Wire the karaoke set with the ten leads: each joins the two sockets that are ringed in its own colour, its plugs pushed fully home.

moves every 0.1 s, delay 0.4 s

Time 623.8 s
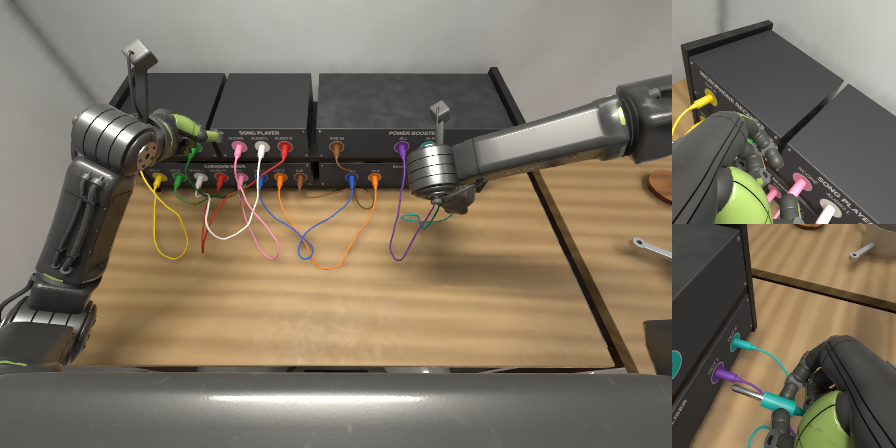C559 R553621346485585550599517500001t519534606i519555609m506546562r489543555l478542551e597539305 L442594358552566554581482444015t517474607i517432608m506456574r490460566l479461559e401605270 E500558

R499497524494501500500
R500497522494500500500
R500497516496500500500
R500498509
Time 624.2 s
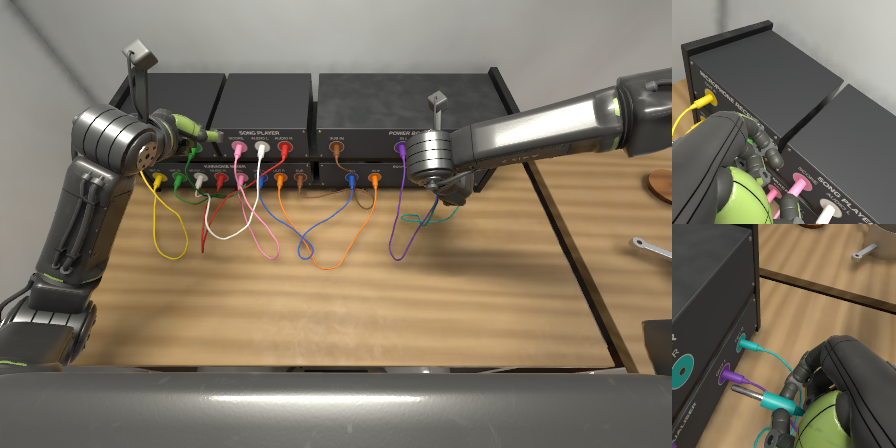C559 R553621350485587547598517499001t519534606i519555609m506546562r489543555l478542551e596539305 L442594358552566554581482444015t517474607i517432608m506456574r490460566l479461559e401605270 E500558

hold
hold
hold
hold
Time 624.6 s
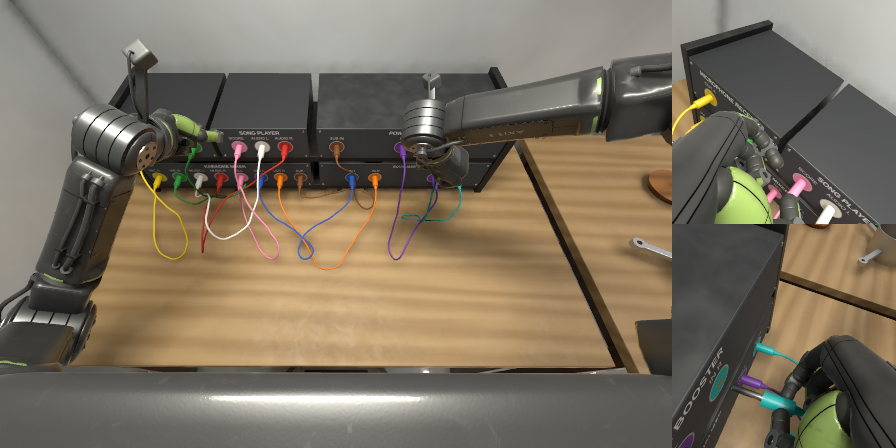C559 R553620360485591539598517497001t519534606i519555609m506546562r489543555l478542551e593539307 L442594358552566554581482444015t517474607i517432608m506456574r490460566l479461559e401605269 E500558

hold
R502499500
hold
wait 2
R500499500
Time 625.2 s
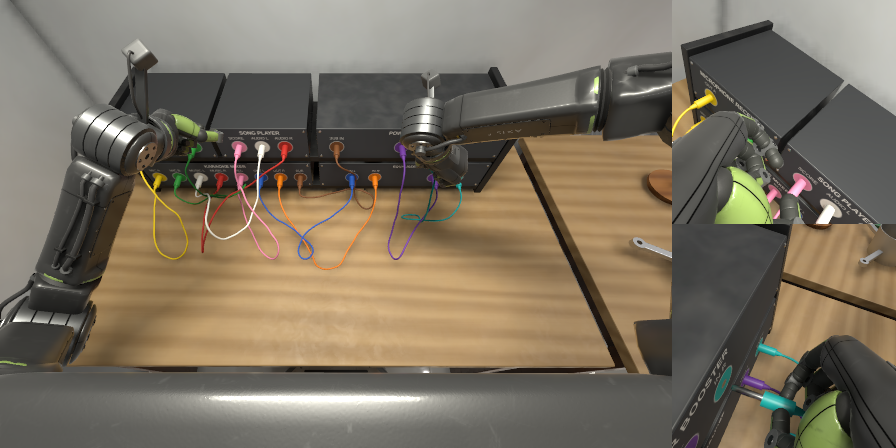C559 R553620360485591540598517497001t519534606i519555609m506546562r489543555l478542551e592539307 L442594358552566554581482444015t517474607i517432608m506456574r490460566l479461559e401605270 E500558

R500498502499500500500t500513493i504482487
R499498504
R499499506
R500499508
R500499508
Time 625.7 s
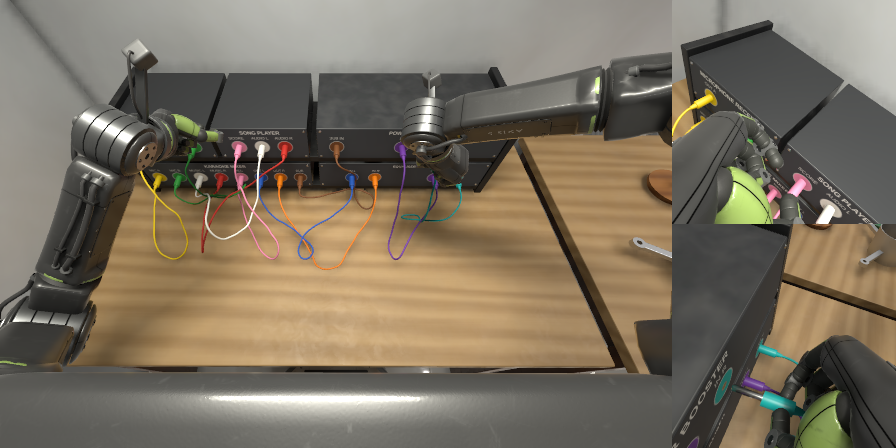C559 R553620361485591540598517497001t519534606i519555609m506546562r489543555l478542551e592539307 L442594358552566554581482444015t517474607i517432608m506456574r490460566l479461559e401605270 E500558

R499499509501500500500
R499499510503500500500
R500498512504501500500t502517490i505479484
R499499511504501500500t502520488i506477482
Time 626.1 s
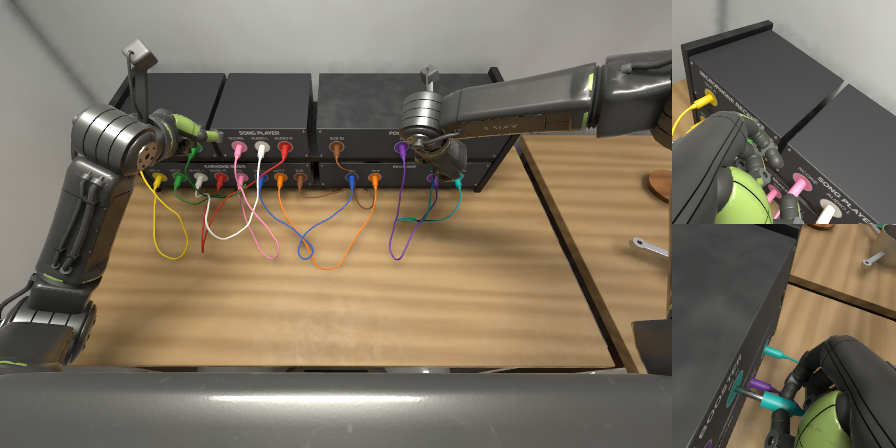C559 R553620363486591539598517497002t518534607i519555608m506546562r489543555l478542551e591540308 L442594358552566554581482444015t517474607i517432608m506456574r490460566l479461559e401605270 E500558

R499499510504500500500t503522486i506475479
R500499510503500500500t504525483i507473476
Rt506527481i508471473
Rt506529478i507471474
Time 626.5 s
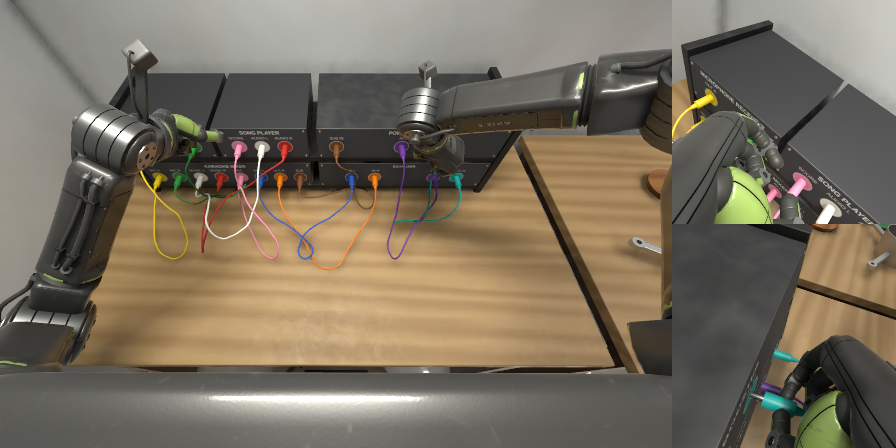C559 R552620368486590541598517497002t518534606i519555608m506546562r489543555l478542551e589540309 L442594358552566554581482444015t517474607i517432608m506456574r490460566l479461559e401605270 E500558

hold
Rt507527479
hold
hold
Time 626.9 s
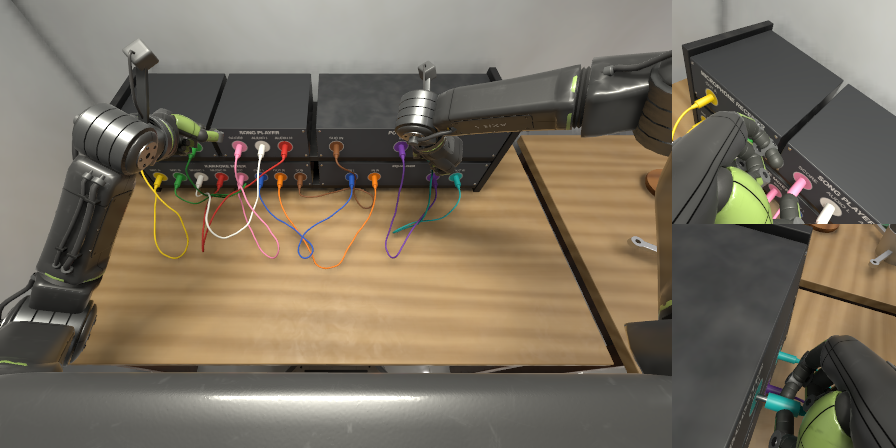C558 R552620370486589544598517496001t515535605i519555608m506546562r489543555l478542551e588541310 L442594359552566554581482444015t517474607i517432608m506456574r490460566l479461559e401605271 E500558

hold
hold
hold
hold
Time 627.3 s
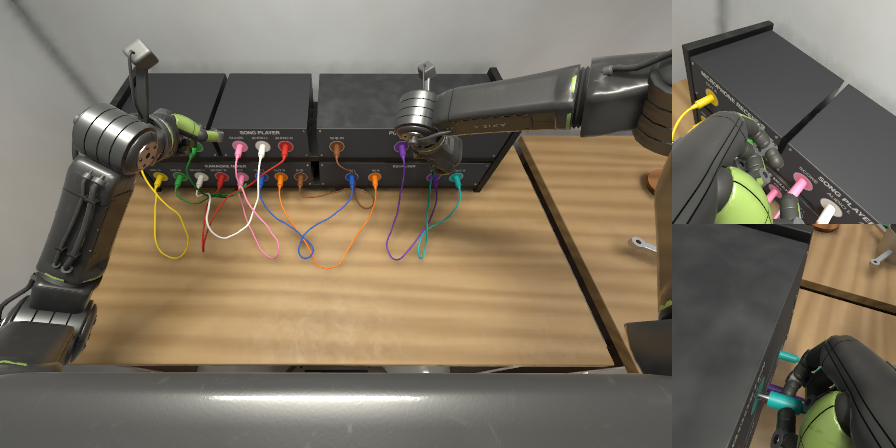C558 R552620370486589544598517496000t515537604i519557607m506546562r489543555l478542551e588541310 L442594359552566554581482444015t517474607i517432608m506456574r490460566l479461559e401605271 E500558

hold
hold
hold
hold
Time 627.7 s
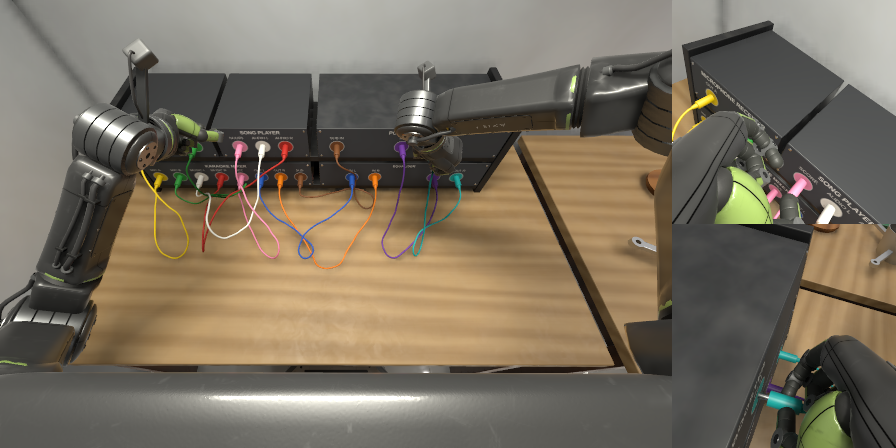C558 R552620370486589544598517496000t515537604i519557607m506546562r489543555l478542551e588541310 L442594359552566554581482444015t517474607i517432608m506456574r490460566l479461559e401605271 E500558

R500497508501499495500
R499497509501499490500
R499498509501500488500
R498497507501500490500
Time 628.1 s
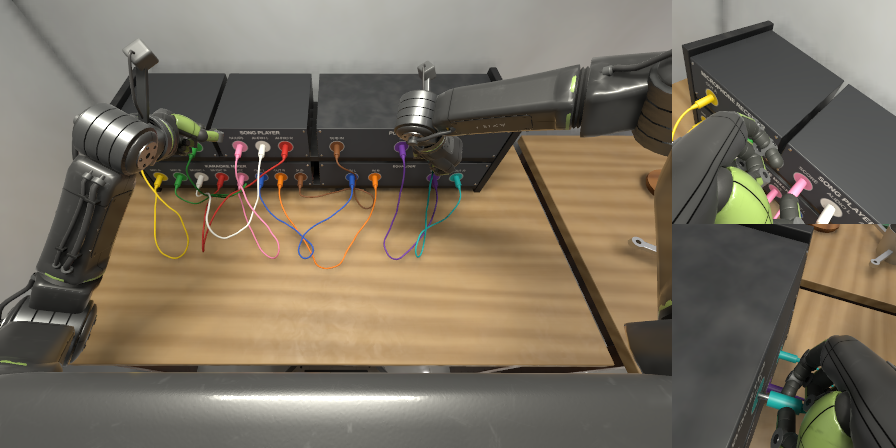C558 R552620370486589544598517496000t515537604i519557607m506546562r489543555l478542551e588541310 L442594359552566554581482444015t517474607i517432608m506456574r490460566l479461559e401605271 E500558

R499497505500500503500
R500498504500499517500
R500497505501499524500e531498487
R500497505501500522500
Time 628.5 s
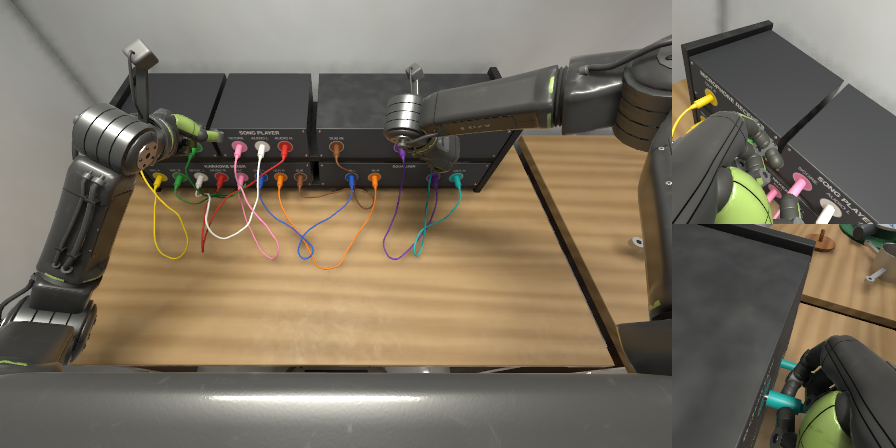C559 R552620371497589545600505496000t516537605i519557607m506546562r489543555l478542551e582541312 L442594359552566554581482444015t517474607i517432608m506456574r490460566l479461559e401605270 E500558

R500497505501500510500
R499497505501500496500
R499497505501499489500
R499497505501499489500
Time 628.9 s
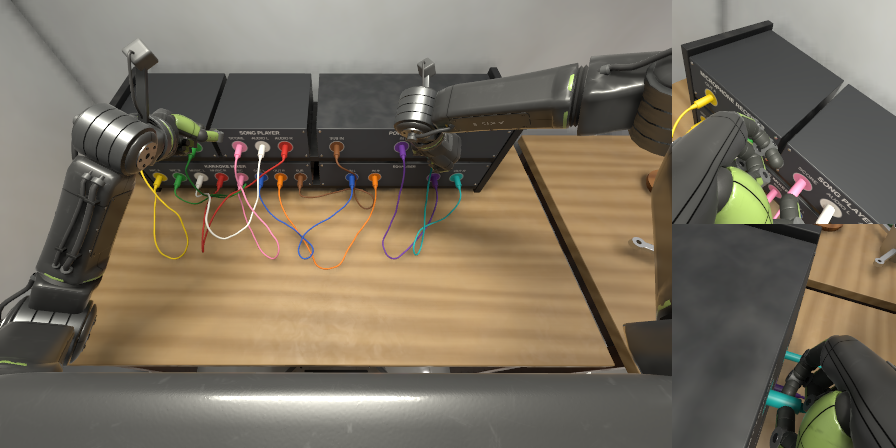C558 R552620372481588545597522496000t516537604i519558607m506546562r489543555l478542551e589541309 L442594359552566554581482444015t517474607i517432608m506456574r490460566l479461559e401605270 E500558

R499497505501500493500t506525481i508468474
hold
R500497505
hold
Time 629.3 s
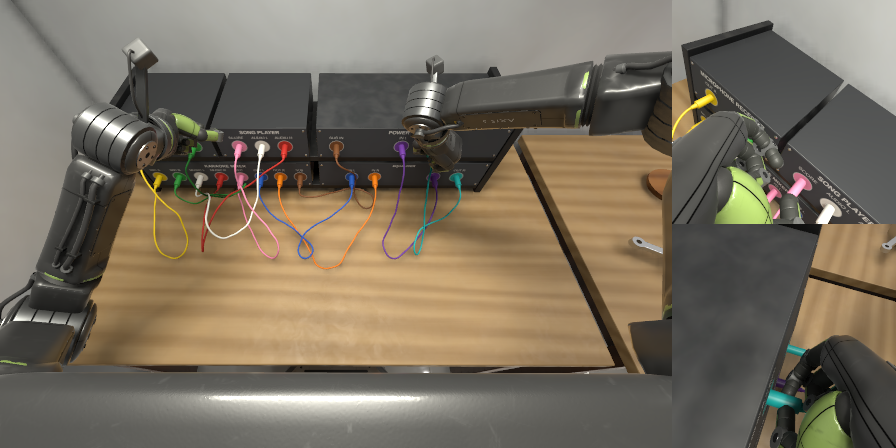C558 R551620372479587545597525496000t516537604i519558607m506546562r489543555l478542551e589541309 L442594359552566554581482444015t517474607i517432608m506456574r490460566l479461559e400605271 E500558

hold
R500497506
R500497508
R500497509
R500497510
R500497511
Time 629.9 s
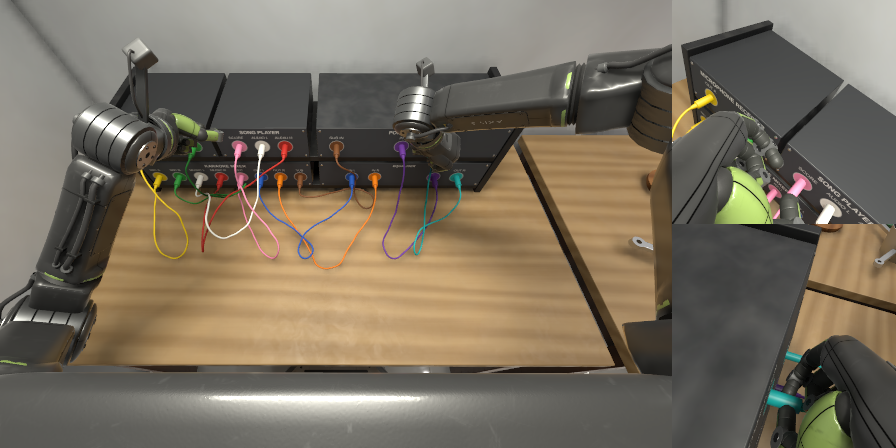C558 R551620372486588545598517496000t516538604i518558608m506546562r489543555l478542551e587541311 L442594359552566554581482444015t517474607i517432608m506456574r490460566l479461559e401605271 E500558

hold
hold
R500498504500500500500t506519488i506473482 L496500494500502500500
R500498499t502507497i502489496 L490500484500504500500
